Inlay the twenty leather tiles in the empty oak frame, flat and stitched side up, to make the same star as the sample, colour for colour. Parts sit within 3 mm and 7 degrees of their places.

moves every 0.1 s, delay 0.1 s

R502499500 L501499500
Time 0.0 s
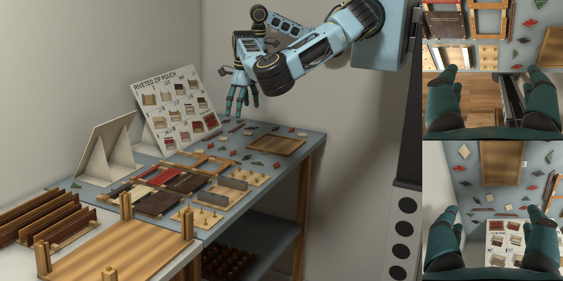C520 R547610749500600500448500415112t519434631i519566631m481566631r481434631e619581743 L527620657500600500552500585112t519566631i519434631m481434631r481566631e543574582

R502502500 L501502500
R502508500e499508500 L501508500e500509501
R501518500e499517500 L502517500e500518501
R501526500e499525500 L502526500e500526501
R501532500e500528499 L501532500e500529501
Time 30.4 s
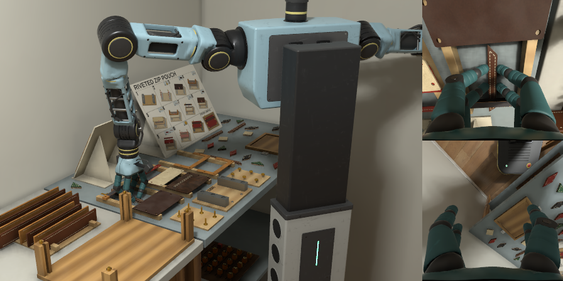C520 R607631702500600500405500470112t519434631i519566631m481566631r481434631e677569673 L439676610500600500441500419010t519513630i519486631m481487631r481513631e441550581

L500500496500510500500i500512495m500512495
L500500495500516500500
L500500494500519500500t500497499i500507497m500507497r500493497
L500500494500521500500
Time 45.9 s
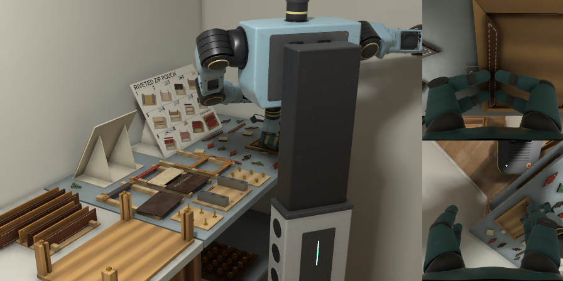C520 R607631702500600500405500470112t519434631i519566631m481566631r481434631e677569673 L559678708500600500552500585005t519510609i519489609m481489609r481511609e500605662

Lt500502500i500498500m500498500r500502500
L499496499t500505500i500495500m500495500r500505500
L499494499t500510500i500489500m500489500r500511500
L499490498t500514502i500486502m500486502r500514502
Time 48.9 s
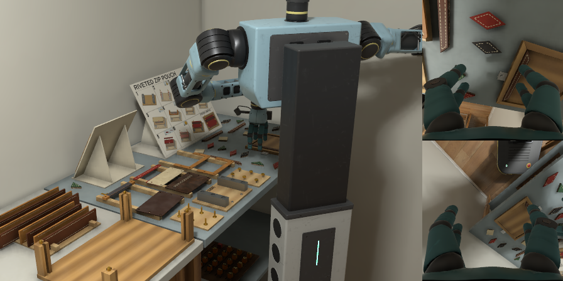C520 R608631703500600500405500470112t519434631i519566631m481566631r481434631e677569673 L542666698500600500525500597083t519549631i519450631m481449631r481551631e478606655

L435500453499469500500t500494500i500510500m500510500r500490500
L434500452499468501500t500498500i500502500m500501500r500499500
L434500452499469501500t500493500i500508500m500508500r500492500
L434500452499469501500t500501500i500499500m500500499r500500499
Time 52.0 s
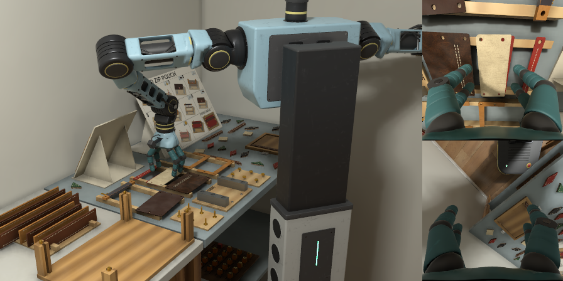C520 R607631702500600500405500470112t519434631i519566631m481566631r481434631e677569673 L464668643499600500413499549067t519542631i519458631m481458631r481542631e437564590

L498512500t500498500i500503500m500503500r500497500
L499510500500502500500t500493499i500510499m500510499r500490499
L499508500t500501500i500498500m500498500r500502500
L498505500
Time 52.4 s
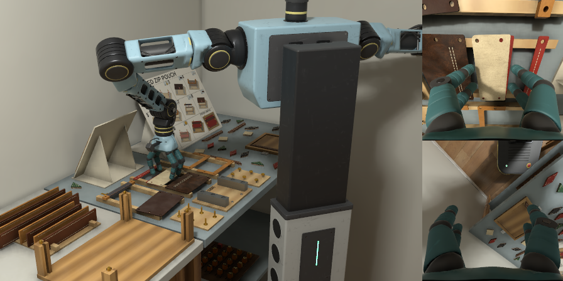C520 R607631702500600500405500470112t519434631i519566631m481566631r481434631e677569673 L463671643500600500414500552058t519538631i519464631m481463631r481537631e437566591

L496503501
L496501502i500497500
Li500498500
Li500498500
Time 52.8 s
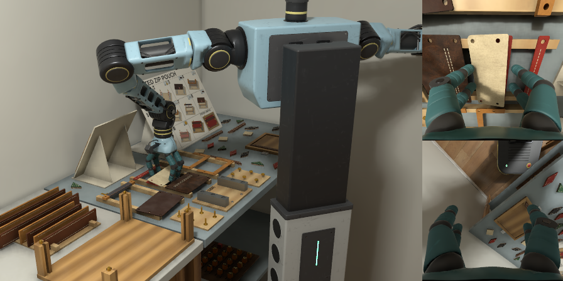C520 R607631702500600500405500470112t519434631i519566631m481566631r481434631e677569673 L462672644500600500415501552061t519539631i519461631m481461631r481538631e436567592

L500501499
L501502498
L502504498
L501504498i500500499
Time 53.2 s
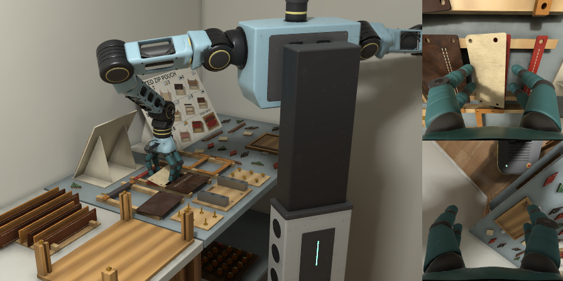C520 R607631702500600500405500470112t519434631i519566631m481566631r481434631e677569673 L462673644500600500415500552062t519539631i519460631m481461631r481539631e437568592

L501504499
Li500501500
Li500502501
hold
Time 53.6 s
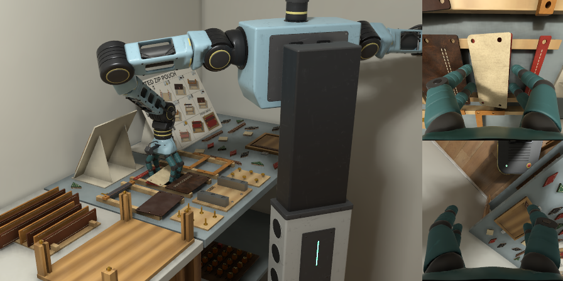C520 R607631702500600500405500470112t519434631i519566631m481566631r481434631e677569673 L462674644500600500415500552063t519539631i519460630m481461631r481539631e436569592

hold
hold
Lt500495500i500505500m500505500r500495500
hold
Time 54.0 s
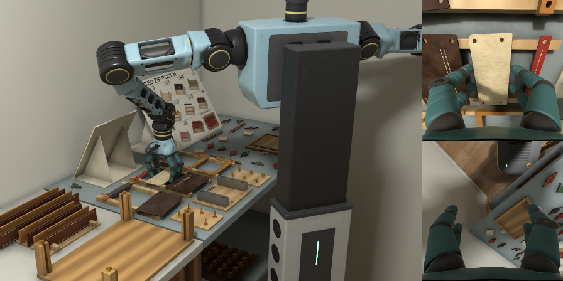C520 R607631702500600500405500470112t519434631i519566631m481566631r481434631e677569673 L462674644500600500415500552062t519539631i519461631m481461631r481539631e436569592

Lt500495500m500505500
Lt500499500i500501500m500501500r500499500
Lt500497499i500506499m500506499r500494499
Lt500493499i500512499m500511499r500489499
Lt500491499i500515498m500515498r500485498
hold
L500499499t500492499m500513498
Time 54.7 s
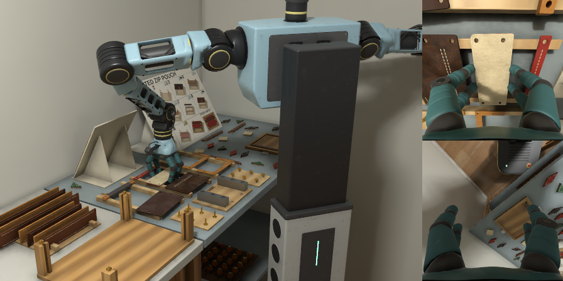C520 R607631702500600500405500470112t519434631i519566631m481566631r481434631e677569673 L462674644500600500415500552053t519534631i519465631m481465631r481535631e436569592

hold
L500498499
L501497499
L501495499
L501493499
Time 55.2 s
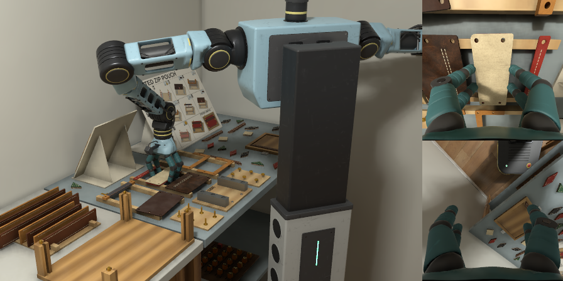C520 R607631702500600500405500470112t519434631i519566631m481566631r481434631e677569673 L462673644500600500415500552052t519534631i519465631m481466631r481534631e436568592

L497490494
L491489485
L483491472
L476495458
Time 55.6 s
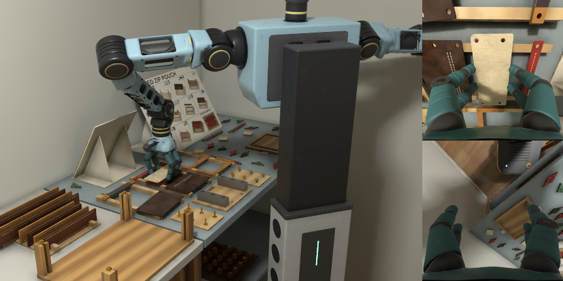C520 R607631702500600500405500470112t519434631i519566631m481566631r481434631e677569673 L460670641500600500415500552052t519534631i519465631m481466631r481534631e437564590

L469498446
L464499438
L464499439
L468498446e510472492
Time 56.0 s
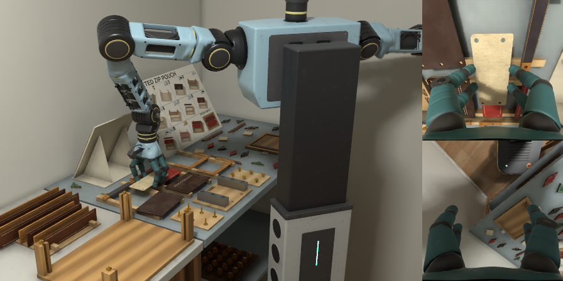C520 R607631702500600500405500470112t519434631i519566631m481566631r481434631e677569673 L450670623500600500415500552052t519534631i519465631m481466631r481534631e439551586

L476499459
L484501473
L491506484
L496511492
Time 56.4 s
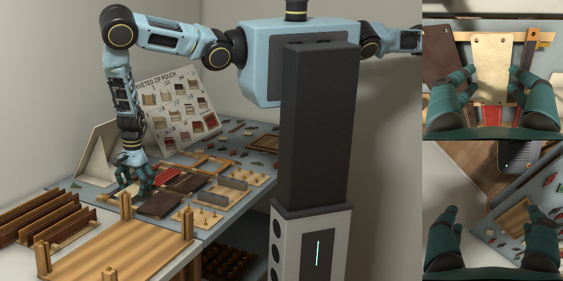C520 R607631702500600500405500470112t519434631i519566631m481566631r481434631e677569673 L442670610501600500415500552052t519534631i519465631m481466631r481534631e442543584

L499513497
L501511499
L500507500
hold
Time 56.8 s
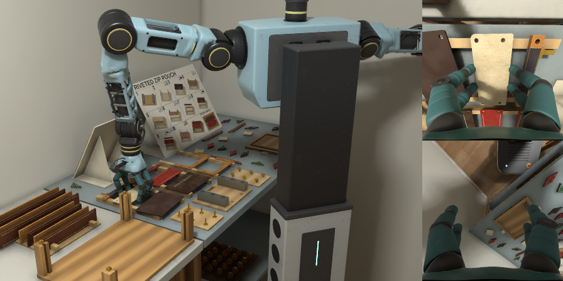C520 R607631702500600500405500470112t519434631i519566631m481566631r481434631e677569673 L441674609500600500415500552052t519534631i519465631m481466631r481534631e441546584

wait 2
Lt500494499i500510498m500510498r500490498
Lt500498500i500503500m500503500r500497500
Lt500501500i500499500m500499500r500501500
Lt500503500i500497500m500497500r500503500
Lt500504500i500496500m500496500r500504500
hold
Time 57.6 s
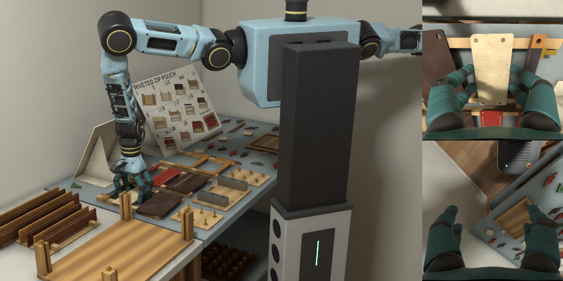C520 R607631702500600500405500470112t519434631i519566631m481566631r481434631e677569673 L441674609500600500415500552057t519536631i519462631m481463631r481537631e440547584

Li500498500m500498500r500502500
Lt500501500i500500499
Li500501500
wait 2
L501499499
L501497499
L501493499
L501488499
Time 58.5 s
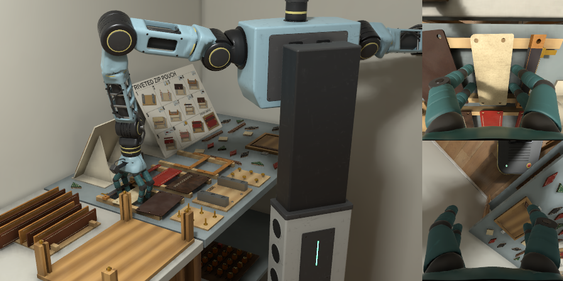C520 R607631702500600500405500470112t519434631i519566631m481566631r481434631e677569673 L441674609500600500415500552061t519538631i519461631m481461631r481539631e441546584

L501483499
L501481499
L501486499
L501492500
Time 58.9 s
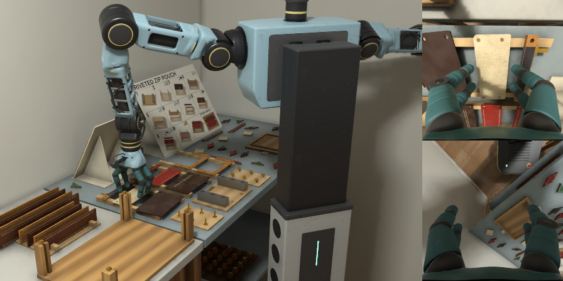C520 R607631702500600500405500470112t519434631i519566631m481566631r481434631e677569673 L441669609500600500415500552061t519539631i519461631m481461631r481539631e443541583

hold
hold
L500500499
hold
hold
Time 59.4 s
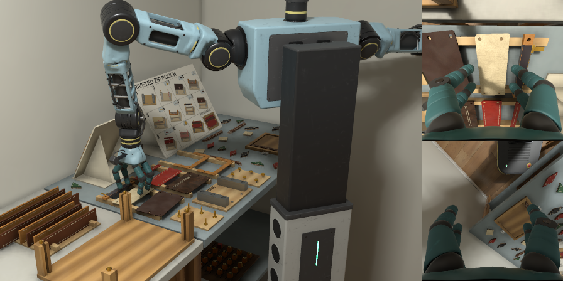C520 R607631702500600500405500470112t519434631i519566631m481566631r481434631e677569673 L441667609500600500415500552061t519539631i519461631m481461631r481539631e443540584

Lt500497502i500501501m500501501r500499501
Lt500480505i500506505m500506505r500493504
Lt500458502i500516508m500516508r500484507
Lt500442493i500523507m500526508r500475507
Lt500442481i500522504m500522505r500479505
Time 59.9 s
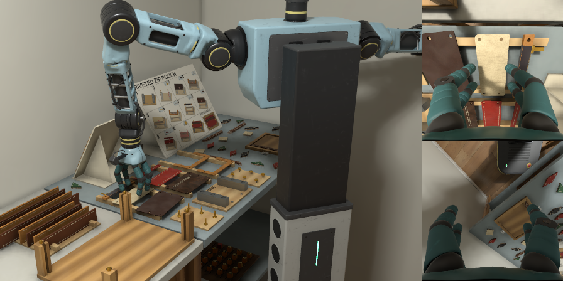C520 R607631702500600500405500470112t519434631i519566631m481566631r481434631e677569673 L441667609500600500415500552040t519521636i519466635m481465635r481534635e443541584

Lt500463483m500514501
Lt500477485i500511500
Lt499488491i500510500
Lt496494494i500518495m500503496r500495495
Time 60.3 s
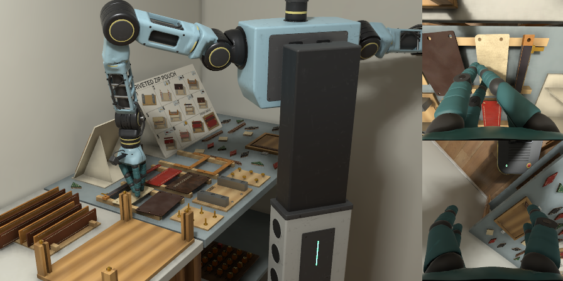C520 R607631702500600500405500470112t519434631i519566631m481566631r481434631e677569673 L441667609500600500415500552000t519479629i519469641m481486640r481514640e443541584

Lt489507500i500518483m500502485r500498484
Lt485518502i500519470m500501471r500496471
Lt487518502i500513468m500499472r500503472
Li500506478
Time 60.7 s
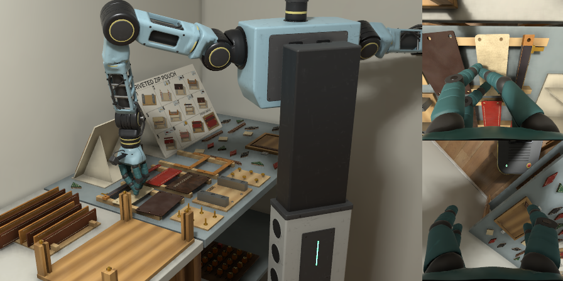C520 R607631702500600500405500470112t519434631i519566631m481566631r481434631e677569673 L441667609500600500415500552000t509487629i519479632m481490629r481509628e443541584

Lt496507501i500500489m500497490
Li500497497m500497497r500503497
Li500500497m500498497r500501497
L497499501501499500500t499499500i500501497m500500497r500500497
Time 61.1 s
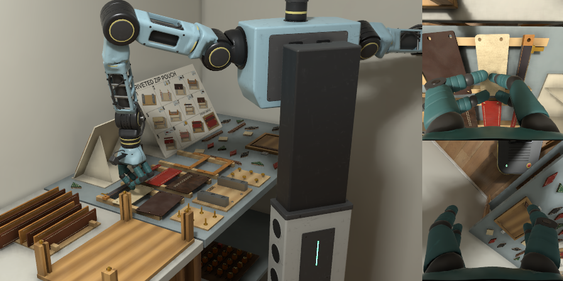C520 R607631702500600500405500470112t519434631i519566631m481566631r481434631e677569673 L441667609500600500415500552000t502501632i519485609m481487609r481513608e443541584

L489499505502498499500i500502497
L477499511505495497500
L464500517507493496500t499499500m500500499
L454500523510492496500i500501499
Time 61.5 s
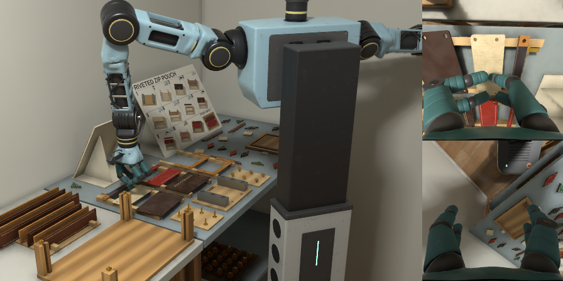C520 R607631702500600500405500470112t519434631i519566631m481566631r481434631e677569673 L438667611502600502414501550000t502500632i519487606m481487606r481512606e442540584

L447499527512491496500
L444499529513490495500
L443499530513489495500
L443499531514489495500
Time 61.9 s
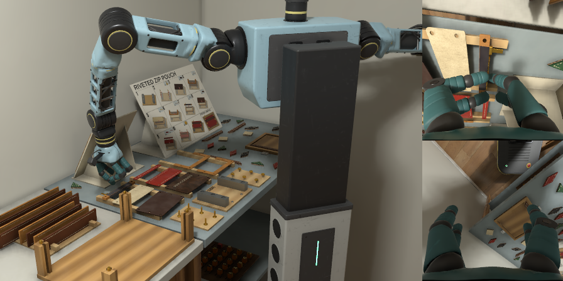C520 R607631702500600500405500470112t519434631i519566631m481566631r481434631e677569673 L421668620507599514409500541000t501499632i519487606m481487606r481512606e441547582

L443499531514490496500
L447502528513490497500
L455507524511492498500
L467510517508493499500
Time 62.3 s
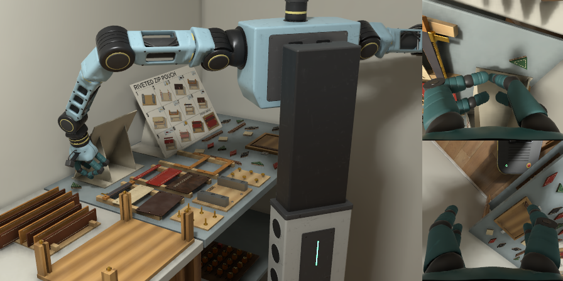C520 R607631702500600500405500470112t519434631i519566631m481566631r481434631e677569673 L400668632510594531404501528000t501499632i519487606m481487606r481512606e438562587

L478509511506496500500
L489507505
L496503501
L500501500500499501500
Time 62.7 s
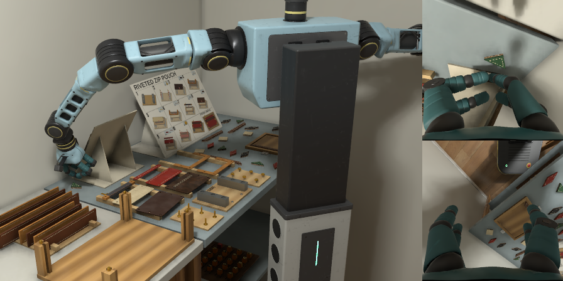C520 R607631702500600500405500470112t519434631i519566631m481566631r481434631e677569673 L392671636510592538403501524000t501499632i519487606m481487606r481512606e437567591

hold
hold
hold
hold
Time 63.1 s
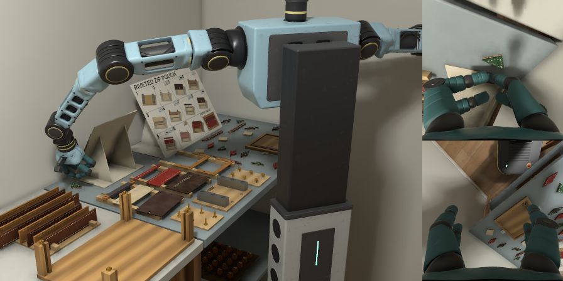C520 R607631702500600500405500470112t519434631i519566631m481566631r481434631e677569673 L392671636509592538403500523000t501499632i519487606m481487606r481512606e437567591

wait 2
L500501498
L500504498
L500509499
L501511499
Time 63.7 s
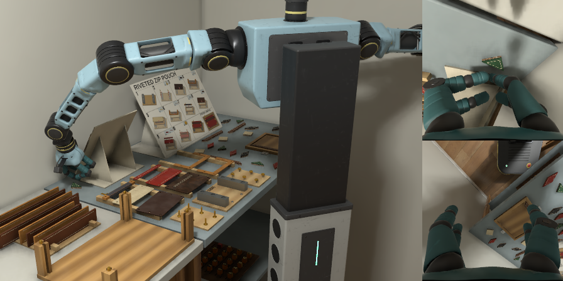C520 R607631702500600500405500470112t519434631i519566631m481566631r481434631e677569673 L392672636509592538403500524000t501499632i519487606m481487606r481512606e437568591

L501511499
L500508499
L499504497
L497501494
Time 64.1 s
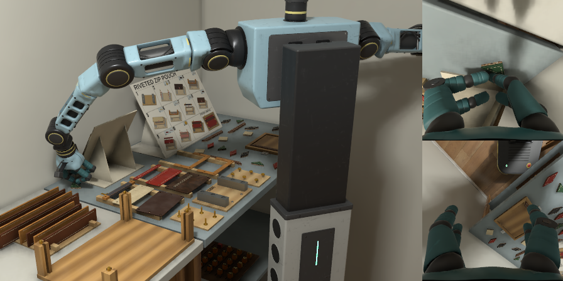C520 R607631702500600500405500470112t519434631i519566631m481566631r481434631e677569673 L391676636509592538403500524000t501499632i519487606m481487606r481512606e437571593

L495500490
L492500487
L490500485
L489500484
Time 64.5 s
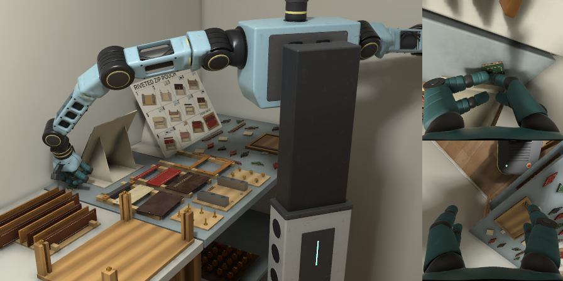C520 R607631702500600500405500470112t519434631i519566631m481566631r481434631e677569673 L389676633509592538403500523000t501499632i519487606m481487606r481512606e437572594

L489500484
L490499484500500500500t500501501
L493496490
L497492495
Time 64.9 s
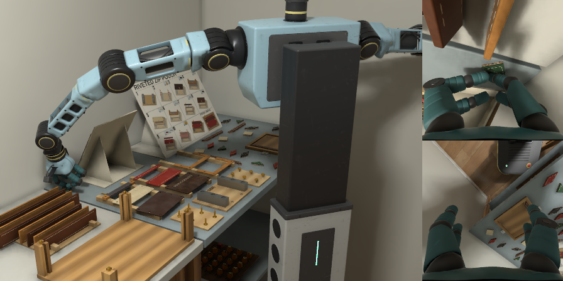C520 R607631702500600500405500470112t519434631i519566631m481566631r481434631e677569673 L385676628509592538403500524000t501499632i519487606m481487606r481512606e437575595

L501486499
L502480500
L503480500t500500499
L502483500
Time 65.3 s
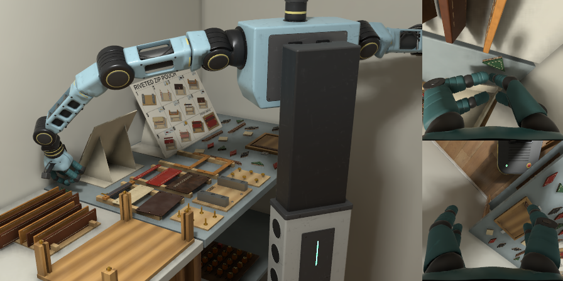C520 R607631702500600500405500470112t519434631i519566631m481566631r481434631e677569673 L385672627509592538403500523000t501500633i519487606m481487606r481512606e437572593

L501490500
hold
L501498500
hold
